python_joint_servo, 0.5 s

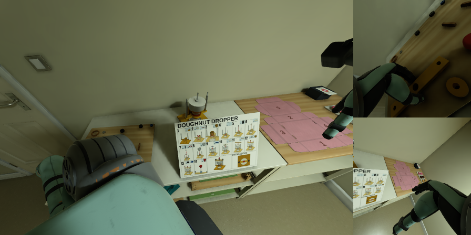R joints 137 46 -92 107 -110 92 -118, 405 11 482, 0 0 -100, 100 0 0, 81, tips 13 -10 103, 18 89 104, 3 90 105. L joints -33 5 90 87 81 -78 -21, -160 639 22, 0 0 -100, -50 -86 0, 39, tips 12 -13 105, 18 -65 105, 4 -65 105. Torso joints 320. Base. Head 52 41. Camera 69 68 655, 42 59 -69, 79 -61 -4
right.servo_j([2.388, 0.795, -1.598, 1.865, -1.918, 1.600, -2.055])
right.gripper.move(0.081)
right.move_thumb(0.013, -0.010, 0.103)
right.move_index(0.018, 0.089, 0.104)
right.move_middle(0.003, 0.090, 0.105)
left.servo_j([-0.578, 0.085, 1.574, 1.516, 1.411, -1.365, -0.359])
left.gripper.move(0.039)
left.move_thumb(0.012, -0.013, 0.105)
left.move_index(0.018, -0.065, 0.105)
left.move_middle(0.004, -0.065, 0.105)
torso.move(0.320)
base.move(0.000, 0.000, 0.000)
head.move(0.910, 0.723)

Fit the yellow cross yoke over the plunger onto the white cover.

left.servo_j([-0.575, 0.084, 1.573, 1.511, 1.407, -1.358, -0.366])
left.gripper.move(0.022)
left.move_thumb(0.012, -0.024, 0.105)
left.move_index(0.018, -0.054, 0.105)
left.move_middle(0.004, -0.054, 0.105)
